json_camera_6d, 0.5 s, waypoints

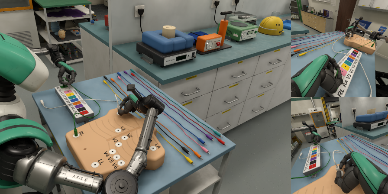R -116 58 1036, -75 51 43, 8 -57 82, 0, tips 18 35 106, 19 57 108, 7 45 63, -10 44 56, -22 42 51. L -411 -58 1226, -10 96 -28, -100 -9 4, 0, tips 17 -42 107, 19 -51 108, 7 -45 62, -10 -43 56, -22 -42 51. Base. Camera 1523, 5 -84 -53
{"right": {"position": [-0.116, 0.058, 1.036], "rotation": [-0.660, -0.646, -0.383, 0.081, -0.569, 0.819], "gripper": 0.000, "thumb": [0.018, 0.035, 0.106], "index": [0.019, 0.057, 0.108], "middle": [0.007, 0.045, 0.063], "ring": [-0.010, 0.044, 0.056], "little": [-0.022, 0.042, 0.051]}, "left": {"position": [-0.411, -0.058, 1.226], "rotation": [-0.014, -0.278, -0.960, -0.995, -0.089, 0.040], "gripper": 0.000, "thumb": [0.017, -0.042, 0.107], "index": [0.019, -0.051, 0.108], "middle": [0.007, -0.045, 0.062], "ring": [-0.010, -0.043, 0.056], "little": [-0.022, -0.042, 0.051]}, "base": [0.000, 0.000, 0.000]}

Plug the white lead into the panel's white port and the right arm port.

{"right": {"position": [-0.117, 0.062, 1.039], "rotation": [-0.660, -0.646, -0.383, 0.081, -0.568, 0.819], "gripper": 0.000, "thumb": [0.018, 0.047, 0.100], "index": [0.020, 0.046, 0.101], "middle": [0.007, 0.044, 0.063], "ring": [-0.010, 0.044, 0.055], "little": [-0.022, 0.042, 0.051]}, "left": {"position": [-0.410, -0.058, 1.226], "rotation": [-0.014, -0.279, -0.960, -0.995, -0.089, 0.040], "gripper": 0.000, "thumb": [0.021, -0.062, 0.092], "index": [0.023, -0.033, 0.093], "middle": [0.007, -0.045, 0.062], "ring": [-0.010, -0.043, 0.056], "little": [-0.021, -0.040, 0.052]}, "base": [0.000, 0.000, 0.000]}
